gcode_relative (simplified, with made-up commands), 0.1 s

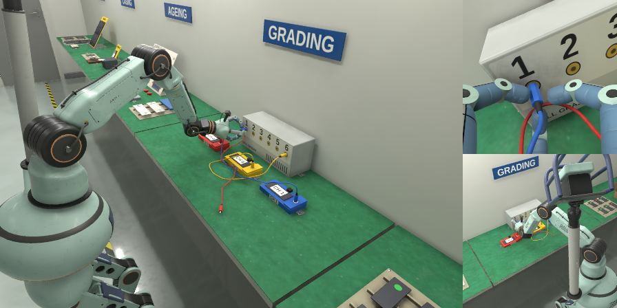R 702 132 91, 94 -20 -26, -33 -61 -72, 22, tips 0 -21 132, 16 9 132, -16 9 132. Base. Camera -27 -858 686, 48 72 -50, 84 -55 2

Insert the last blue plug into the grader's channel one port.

G91 G1 X0.0 Y0.0 Z0.0 A0.0 B0.0 C0.0 S33.6
M100 (thumb) 0.0 1.7 -0.3
M100 (index) -2.6 -1.4 0.4
M100 (middle) 1.2 -1.2 0.5
